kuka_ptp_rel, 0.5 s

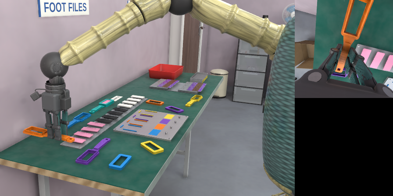R joints 117 -13 41 66 -36 -59 47, 819 243 72, 1 1 -100, 7 -100 -1, 21. Torso joints 534. Camera 107 985 503, 43 -85 -29, -89 -46 3

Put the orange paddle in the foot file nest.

PTP_REL {A1 9.36, A2 10.15, A3 -2.56, A4 22.37, A5 -2.89, A6 9.42, A7 2.20}
GRIP(0.0)
